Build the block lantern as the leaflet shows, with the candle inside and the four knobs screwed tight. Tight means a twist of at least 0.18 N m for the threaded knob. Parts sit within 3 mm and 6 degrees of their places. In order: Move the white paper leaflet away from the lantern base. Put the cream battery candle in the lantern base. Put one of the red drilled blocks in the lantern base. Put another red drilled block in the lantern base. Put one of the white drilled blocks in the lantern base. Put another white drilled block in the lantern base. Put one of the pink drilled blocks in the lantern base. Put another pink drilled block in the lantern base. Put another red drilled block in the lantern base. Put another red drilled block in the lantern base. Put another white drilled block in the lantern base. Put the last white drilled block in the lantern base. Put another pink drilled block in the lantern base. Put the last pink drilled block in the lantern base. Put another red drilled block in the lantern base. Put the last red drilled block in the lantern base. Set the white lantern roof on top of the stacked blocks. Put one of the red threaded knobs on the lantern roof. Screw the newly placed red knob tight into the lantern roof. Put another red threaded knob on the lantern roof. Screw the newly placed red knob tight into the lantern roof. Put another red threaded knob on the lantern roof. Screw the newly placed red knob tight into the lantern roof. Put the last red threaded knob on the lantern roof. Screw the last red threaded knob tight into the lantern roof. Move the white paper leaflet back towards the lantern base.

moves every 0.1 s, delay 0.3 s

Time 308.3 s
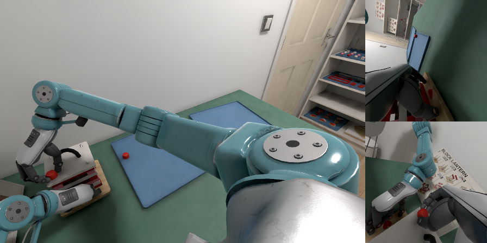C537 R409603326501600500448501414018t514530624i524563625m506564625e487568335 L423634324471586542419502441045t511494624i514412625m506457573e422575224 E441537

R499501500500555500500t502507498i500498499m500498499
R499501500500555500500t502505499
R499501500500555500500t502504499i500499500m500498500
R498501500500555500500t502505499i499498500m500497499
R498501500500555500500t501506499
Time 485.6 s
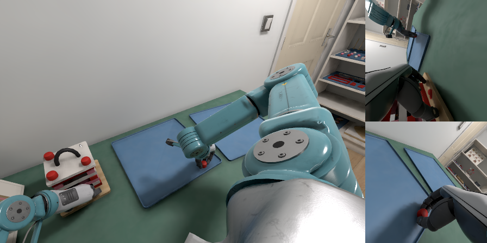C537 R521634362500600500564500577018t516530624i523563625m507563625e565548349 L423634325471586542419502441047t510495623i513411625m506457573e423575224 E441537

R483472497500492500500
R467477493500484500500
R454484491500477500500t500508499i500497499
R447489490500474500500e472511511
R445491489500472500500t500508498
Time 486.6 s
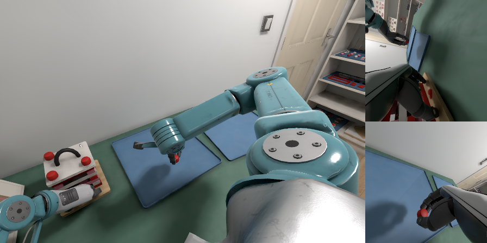C537 R491619355500600500518500598018t516530624i524563625m507563625e553551354 L423634325471586542419502441047t510495623i513411625m506457573e423575224 E441537

R457486499500465501500t500510497i500496499m499494498
R459486501500465501500t500511497
R461486502500465501500e495491502
R464485503499465501500i499496499
R466485504499465500500
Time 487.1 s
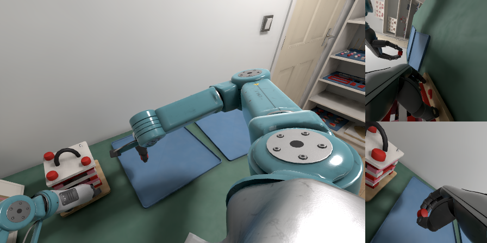C537 R468613352500600500463500593018t516530624i524563625m507563625e544552355 L423634325471586542419502441047t510495623i513411625m506457573e423575224 E441537

R468485505499464500500
R468485506500464501500
R469485506500465501500
R469485506500465500500
R469485507500464500500
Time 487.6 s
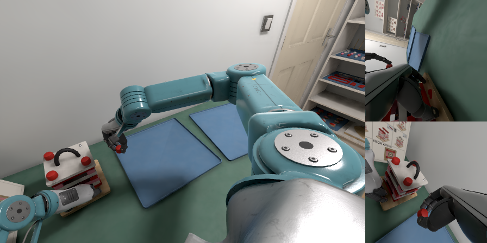C537 R447603353501600500411501546018t515530624i524563625m506563625e540548356 L423634325471586542419502441047t510495623i513411625m506457573e423575224 E441537

R469485507500464501500
R469485506500465501500
R469487505500465500500
R470489505501466500500
R473499504501472501500
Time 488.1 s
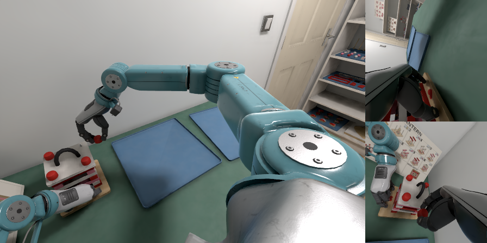C537 R430595356500600500402500483018t515530624i524563625m506563625e524548356 L423634325471586542419502441047t510495623i513411625m506457573e423575224 E441537

R476511504500479501500
R483520503500488500500
R489522502501495500500
R495517503t500509498
R498508502t500506499i499498500m501495499
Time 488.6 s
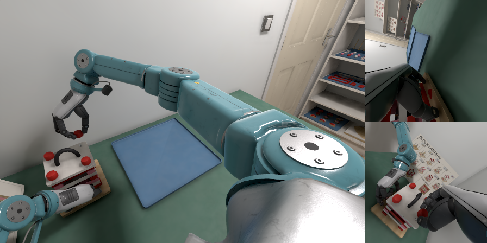C537 R416593357499600499425499434018t515530624i524563625m506563625e495548346 L423634325471586542419502441047t510495623i513411625m506457573e423575224 E441537

hold
hold
Ri500498499m500496498
R500501502500500499500t500506499
Rt500505499i500499499
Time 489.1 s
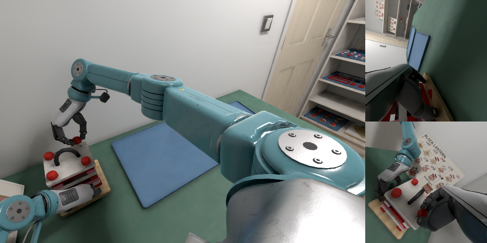C537 R413599357499600500428499431019t515529624i523563625m507563626e489550342 L423634325471586542419502441047t510495623i513411625m506457573e423575224 E441537

Rt500506499
Rt500507498i500498499
hold
R499501500
R499504501i499498500m499495498
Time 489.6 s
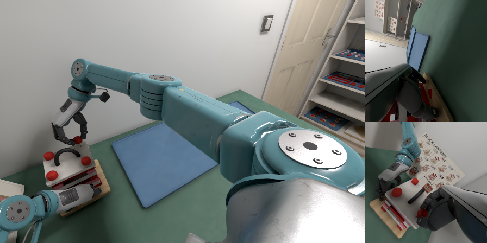C537 R413599358500600500428500431019t515529624i524563625m507563625e488550341 L423634325471586542419502441047t510495623i513411625m506457573e423575224 E441537

R500509501
R500511501
R500510501
R499506501500505500500
R499503501500513500500e522502515
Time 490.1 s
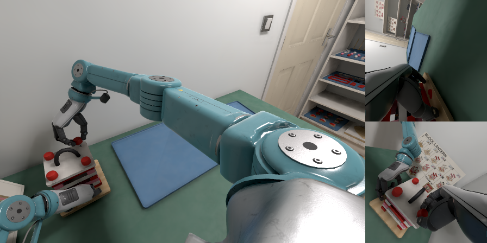C537 R413600358500600500428500431019t515530624i523563625m506563625e488550341 L423634325471586542419502441047t510495623i513411625m506457573e423575224 E441537

R499502501500518500500t501509498
R499502501500520500500t501510497i500497499
R499502501500526500500t501511497i500496499m500495498
R499502501499535501500
R499501501499540501500
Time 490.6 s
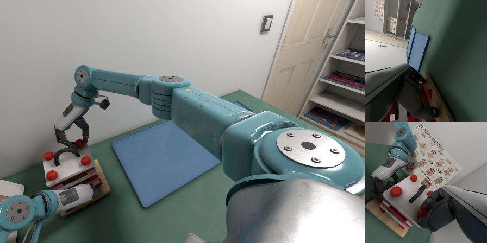C537 R413603358500600501418501443019t515529624i523563625m506563625e495552345 L422634325471586542419502441047t510495623i513411625m506457573e422575224 E441537

R499501501499541500500e518486508
R499502501499541500500m500494498
R499502501500542500500
R499501501500544500500
R499501501500546500500
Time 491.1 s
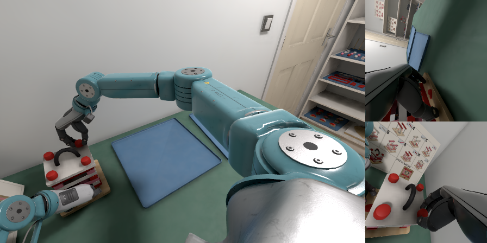C537 R413603358500600501400500493018t515530624i524562625m506563625e508549352 L422634325471586542419502441047t510495623i513411625m506457573e422575224 E441537

R499502501500549501500
R498502501500551500500
R499501501500552500500
R499501501500551500500
R499501502500551500500
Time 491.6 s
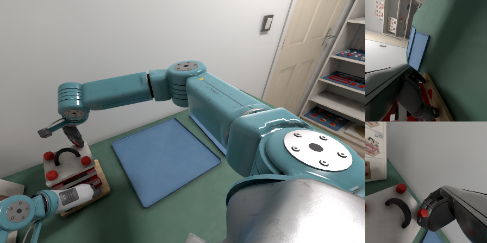C537 R413603358500600500425500566018t515530624i524562625m507563625e502546350 L423633325471586542419502441047t510495623i513411625m506457573e422575224 E441537

R499501501499541499500e464501471
R500501500500521499500
hold
hold
Rt502508499i499499500m500496499
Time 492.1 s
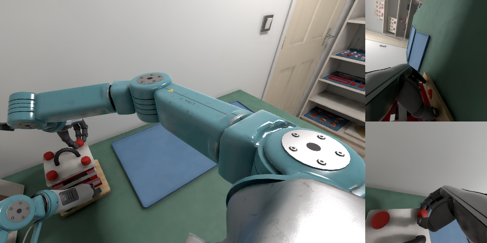C537 R413603358499600500512500599018t514529624i524561625m507563625e483548337 L423634325471586542419502441047t510495623i513411625m506457573e423575224 E441537

hold
hold
R499501500t501504499i500499499m500498499
R499501499499497500500t500500499i500499500m500499500
R499501500499477500500t500499500i501500500m500501500
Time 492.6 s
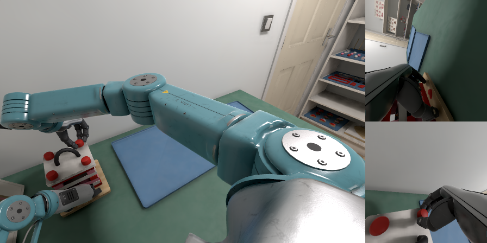C537 R413603358500600501517499599019t515529624i523562625m507563626e482548336 L423634325471586542419502441047t510495623i513411625m506457573e423575224 E441537

R499501500500456500500t500498500i500501500m500501500
R501501500500445500500t499497500i500502499m500502499e545495531
R501501500500443500500t499497500i500503500m500502500
R500501500499443500500i500502500m500502500
R500501501499444500500t500499500m500501500e533499515
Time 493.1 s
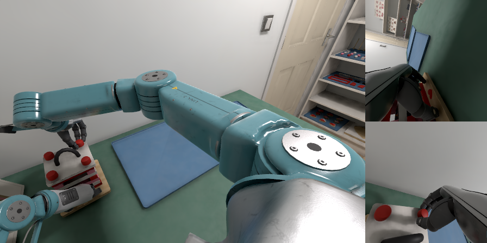C537 R413603358500600500485500599022t515528624i524564625m507565626e489548342 L423634325471586542419502441047t510495623i513411625m506457573e423575224 E441537

R500500502499449500500
R499500502499456500500e512499504
R499500502499459501500
R499500503500460501500m500501500
R499501503500460500500i500501500
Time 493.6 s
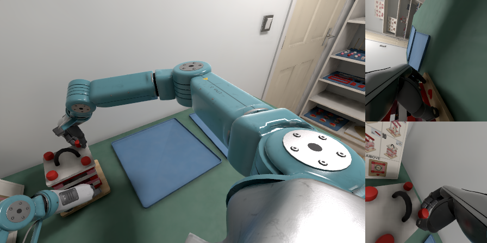C537 R413603357501600500412501547027t515525624i524566625m507568626e507546352 L423634325471586542419502441047t510495623i513411625m506457573e422575224 E441537

R499501501500462500500t501505500i500497500m500496500
R499501500500466500500t501504499i500499500m499497499
R499501501500469500500t500501500i500500501m500498500
R499501501500470500500t500501500i499500500m500499500
R499501500500481500500t500506499i499497499m500497499
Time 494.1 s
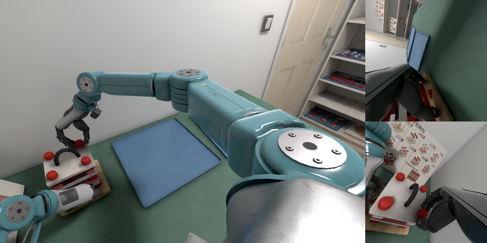C537 R413603358500600500405500469026t515526624i524566625m507568626e503551350 L423634325471586542419502441047t510495623i513411625m506457573e423575224 E441537

R499501500501504500500t501511497i499494498m500494498
R500501501501522499500t501513497i500494499m499494498
R500501501500528500500i500496499
R500501500500532500500i500495499
R500500500500536500500t501512497m500494498
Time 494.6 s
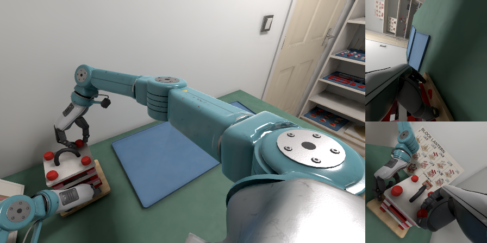C537 R413603358500600500421500439020t515528624i523563625m507563625e493552344 L423634325471586542419502441047t510495623i513411625m506457573e423575224 E441537

R500501500499539500500t502511497
R499501500499541501500t502509498i499496499m500495498
R499501499500541500500t502508498i499497499m500496499e503486502
R499501499500542500500t502507498
R499501500500546500500
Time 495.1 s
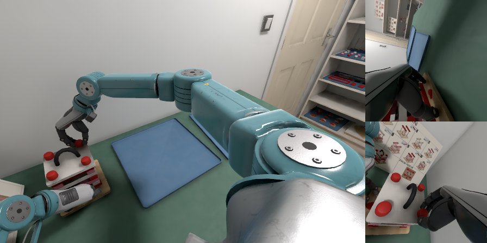C537 R413603358501600500400501495018t514530624i524563625m506563625e507550352 L423634324471586542419502441047t510495623i513411625m506457573e422575224 E441537

R499501500500551500500t503506498i499497499
R498501500500555500500t503506499e464498484
R498500500500557499500t503507498m500495498
R498500500500558499500t503510498i499496499m500494498
R499500500500555499500t502509498m500495498
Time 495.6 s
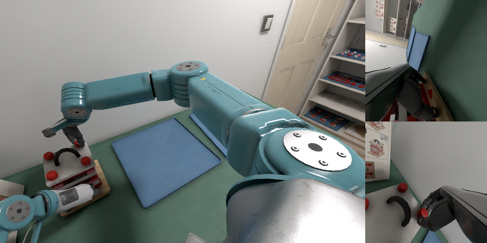C537 R413603357500600500428500570019t514530624i524563625m506564625e503546350 L423634324471586542419501441047t510495623i513411625m506457573e422575224 E441537

R499500499501521499500t501504499i500499499m500498499e482500486
R499500500501476499500t500499500i500501500m500501500
R500500500500450500500t500498500i500501500m500501500
R501500501500444500500t499497500i500502500m500502500e545496527
R500501501500444499500t499497500i500502500m500502500
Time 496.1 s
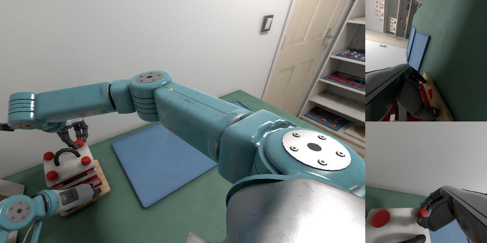C537 R413603358499600500506500600019t515530624i523563625m506564625e485547339 L423634325471586542419502441047t510495623i513411625m506457573e423575224 E441537

R500501501500444499500t500498500i500502500m500502500
R500501501499449500500t500499500i500501500e524497510
R500500502499456500500m500502500
R500500503500460500500i500501500m500501500
R500501503500461500500
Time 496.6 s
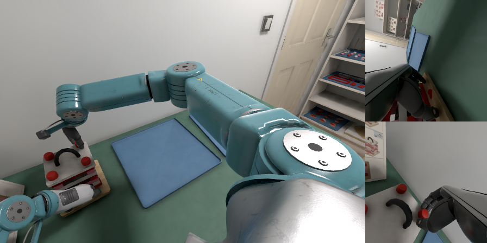C537 R413603357501600500420500560025t515526624i523566625m506567625e505546351 L423634325471586542419502441047t510495623i513411625m506457573e423575224 E441537

R499501503499461500500
R499501502499461500500t500502500m500498500
R499501501500464500500t500504500i501497501m500495500
R499501500500467500500m500496500
R499501500500470500500i500496500
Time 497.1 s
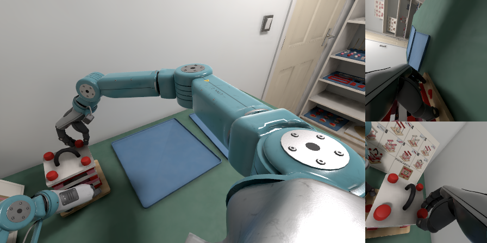C537 R413603358501600500400501495027t515526624i523567625m506568625e506549351 L422634325471586542419501441047t510495623i513411625m506457573e423575224 E441537

R499501501500474500500t500503499i499499499m500498499
R499501501501494500500t501508498i499498499m500496499
R499501501501516500500t501513497i499496499m500494498
R501500501500528500500t501511497i500497499m500497498
R500500500500531500500t501509498m500497499
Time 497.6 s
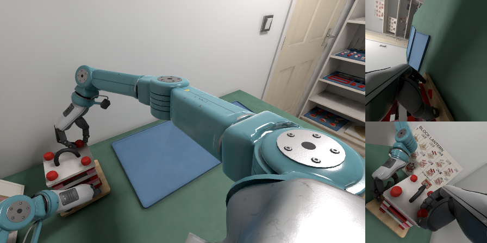C537 R413603358500600499424500436021t515529624i524564625m506564625e491551343 L423634325471586542419501441047t510495623i513411625m506457573e423575224 E441537

R499500500500535500500i499496499m500496499
R499500500500538500500t502509498i499495499m500495499
R499500500499540501500t502511497m500495498
R499501499499540501500t502510497e507484504
R499501499499540500500t502508498i499497499m500496499
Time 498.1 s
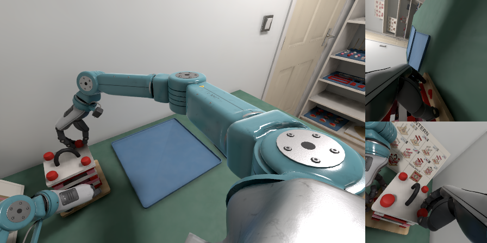C537 R413603358501600501403501476018t514531624i524564625m506563625e505551350 L423634325471586542419501441047t510495624i513411625m506457573e423575224 E441537

R499500500500542500500m500497499
R499500500500547500500t503507498
R499500500500552500500t503506498i500497499
R498500500500555500500t503507498e463498482
R498500500500557500500i500496499
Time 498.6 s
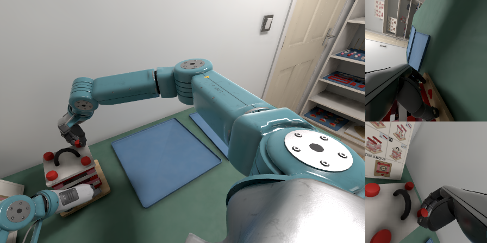C537 R413603358500600500412500547018t514531624i523564625m506563625e507545352 L423634324471586542419501441047t510496623i513411625m506457573e422575224 E441537

R498500500500558499500t502510498i499496499m500496498
R498500500500544499500t502507499i499497500m500497499
R499500500500502499500t501502500i500499500m500499500e496498497
R500500500500464499500t501499500i500501500m500501500e529493521
R500500501500446500500t501498500i500502500m500501500
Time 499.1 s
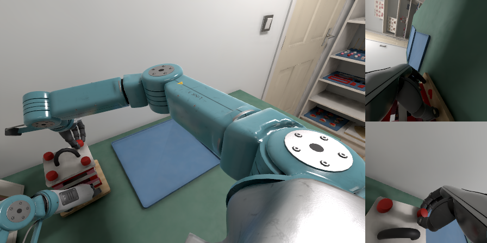C537 R413603358499600500491500600019t514530624i524564625m506563625e488546341 L422634325471586542419501441047t510496623i513411625m506457573e422575224 E441537

R500501500499443500500t500498500i500503500m500502500
R500501500499444499500m500502500e539499519
R501501501500447500500i500501500
R500501502499452500500e520498508
R500501502499457500500t500499499
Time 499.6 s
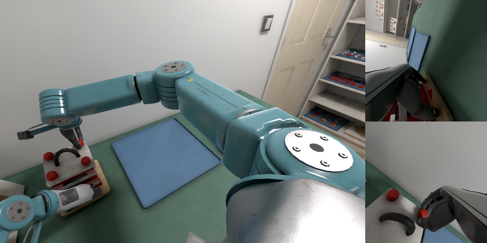C537 R413603357500600500443500582023t515528624i524566625m506565625e499545348 L423634325471586542419501441047t510495623i513411625m506457573e423575224 E441537

R499500503499460500500i500499500
R500501503499461500500t500499500i500501500m500501500
R499501502500461500500i500501500
R499500501500462500500t500502501i500497500m500497500
R499500501500466500500t501500500i500499500m500499500e474514487
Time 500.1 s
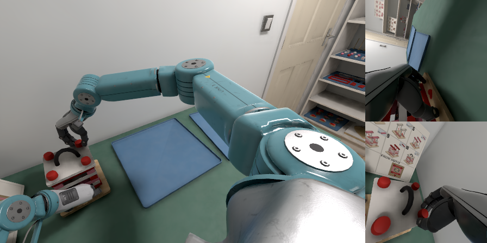C537 R413603357500600501401500517025t515527624i524567625m506567625e508546352 L423634325471586542419501441047t510495623i513411625m506457573e423575224 E441537

R499501501500469500500t501505499i500497500m500496499
R499503501500470500500t500503500i500498500m500498500
R499501500500481500500t500504499m500498499
R499501500501504500500t500508498i499496499m500496499
R500501501501522499500t501513497i499495499m500495498
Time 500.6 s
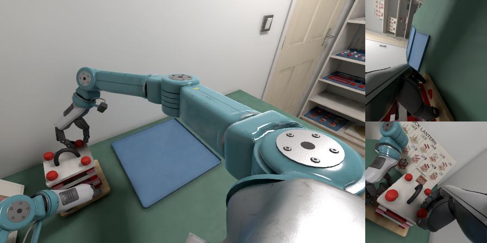C537 R413603358500600500415500448023t515528624i524566625m506566625e497552347 L423634325471586542419501441047t510495624i513411625m506457573e422575224 E441537

R500501501500529500500
R500500500500532500500t502512497i499494498m500494498
R500500500500536500500e526489513
R499501500499539500500t502509498i500495499m500495499
R499501500499541501500t502508498i500496499
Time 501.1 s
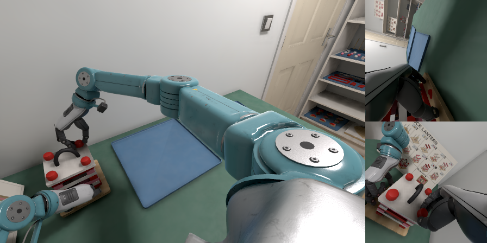C537 R413603358500600500410501457018t514530624i523564625m506563625e500553348 L422634324471586542419501441047t510495624i513411625m506457573e422575224 E441537

R500501500500541501500m500496499e504486502
R499501499500542500500t502506498i499497499m499497498
R499501500500546500500t502505499i499498499m499497499
R498501500500551500500t502504499
R498500500500555500500t503506499i499496499m500496499e466499485
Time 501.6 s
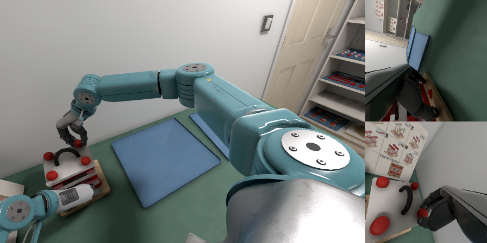C537 R413603358500600500403500525018t514530624i524564625m507563625e508547352 L422634325471586542419501441047t510495624i513411625m506457573e423575224 E441537

R498500501500557500500t503510498i499495499m500495498
R498500501501558499500
R499500500500557499500e451503465
R499500499500539499500t502509498i500497499
R499500500501517499500t502507498m500497499
